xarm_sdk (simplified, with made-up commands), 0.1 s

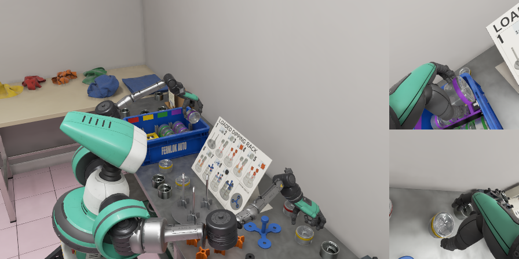R 749 -303 81, 0 -2 -100, 78 -62 1, 74, tips 15 3 125, 24 91 125, 6 91 126, -10 40 66, -21 39 59. L 621 446 231, 3 -4 -100, -100 -1 -3, 59, tips 15 -9 124, 23 -84 125, 6 -83 125, -10 -43 56, -22 -42 51. Base. Camera -87 -1046 1059, 38 79 -49, 90 -43 1
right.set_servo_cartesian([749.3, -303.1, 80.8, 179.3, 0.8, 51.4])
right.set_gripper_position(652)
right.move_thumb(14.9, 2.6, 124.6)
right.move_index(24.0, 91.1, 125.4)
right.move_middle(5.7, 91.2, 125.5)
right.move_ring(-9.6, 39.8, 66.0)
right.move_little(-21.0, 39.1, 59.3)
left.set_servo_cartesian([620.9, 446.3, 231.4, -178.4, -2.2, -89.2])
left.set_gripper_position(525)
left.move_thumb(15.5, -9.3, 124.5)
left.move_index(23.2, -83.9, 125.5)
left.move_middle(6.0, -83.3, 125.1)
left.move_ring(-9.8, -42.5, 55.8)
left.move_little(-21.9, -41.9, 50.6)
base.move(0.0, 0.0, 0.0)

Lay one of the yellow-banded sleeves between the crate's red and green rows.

right.set_servo_cartesian([749.0, -303.0, 80.7, 179.4, 0.7, 51.4])
right.set_gripper_position(649)
right.move_thumb(15.0, 2.4, 124.6)
right.move_index(23.9, 91.1, 125.3)
right.move_middle(5.7, 91.4, 125.6)
right.move_ring(-9.6, 39.8, 66.1)
right.move_little(-21.1, 39.0, 58.9)
left.set_servo_cartesian([628.5, 471.9, 195.3, -179.7, -0.2, -90.4])
left.set_gripper_position(393)
left.move_thumb(17.6, -46.2, 116.5)
left.move_index(22.6, -65.5, 123.2)
left.move_middle(5.8, -65.7, 121.1)
left.move_ring(-9.9, -43.0, 55.2)
left.move_little(-21.4, -41.5, 50.9)
base.move(0.0, 0.2, 0.0)
